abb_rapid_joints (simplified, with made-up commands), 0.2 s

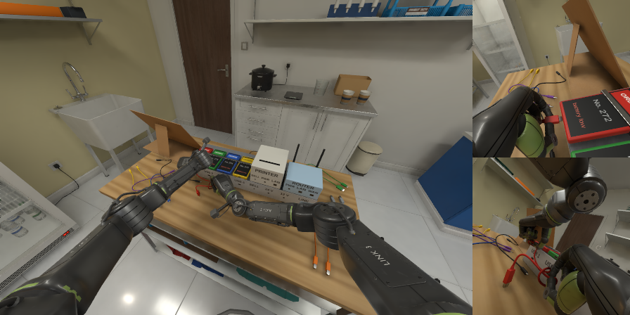R joints 63 4 -106 62 -50 -33 139, 599 152 55, 51 51 -69, 62 34 71, 0, tips 19 40 105, 20 49 106, 7 45 62, -10 43 56, -22 42 51. L joints 58 17 -57 55 3 -85 123, 687 280 76, 46 4 -89, -12 -99 -11, 0, tips 14 -37 104, 18 -57 108, 6 -45 62, -10 -43 56, -22 -41 51. Torso joints 468. Base. Head 4 39. Camera 108 8 628, 77 5 -63, 7 -100 0
T_ROB_R: MoveAbsJ [62.7,4.2,-105.9,61.8,-50.2,-33.0,139.0], v10, fine, tool0;
T_ROB_R: g_MoveTo 0.0;
T_ROB_R: Set_thumb [18.7,40.3,105.2];
T_ROB_R: Set_index [19.7,49.3,106.1];
T_ROB_R: Set_middle [6.8,44.8,62.4];
T_ROB_R: Set_ring [-9.9,43.0,55.8];
T_ROB_R: Set_little [-21.6,41.8,50.5];
T_ROB_L: MoveAbsJ [58.0,17.3,-57.1,54.9,2.9,-84.7,122.9], v10, fine, tool0;
T_ROB_L: g_MoveTo 0.0;
T_ROB_L: Set_thumb [14.3,-36.6,104.0];
T_ROB_L: Set_index [18.4,-56.8,108.5];
T_ROB_L: Set_middle [6.5,-44.7,62.4];
T_ROB_L: Set_ring [-9.9,-42.5,56.0];
T_ROB_L: Set_little [-21.6,-41.5,51.2];
Set_torso [467.7];
Set_base [0.0,0.0,0.0];
Set_head [3.8,39.0];

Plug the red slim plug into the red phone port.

T_ROB_R: MoveAbsJ [62.7,4.1,-105.9,61.7,-50.3,-33.0,139.1], v10, fine, tool0;
T_ROB_R: Set_thumb [20.9,59.3,92.0];
T_ROB_R: Set_index [23.7,31.3,92.9];
T_ROB_R: Set_ring [-10.0,43.2,55.6];
T_ROB_R: Set_little [-21.3,41.5,50.7];
T_ROB_L: MoveAbsJ [56.8,19.3,-57.4,58.9,3.4,-85.9,123.4], v80, fine, tool0;
T_ROB_L: Set_thumb [19.6,-54.3,93.8];
T_ROB_L: Set_index [23.1,-36.2,94.4];
T_ROB_L: Set_middle [6.5,-44.7,62.3];
T_ROB_L: Set_ring [-10.0,-42.7,55.7];
T_ROB_L: Set_little [-21.0,-40.6,51.9];
Set_base [0.1,0.0,0.0];
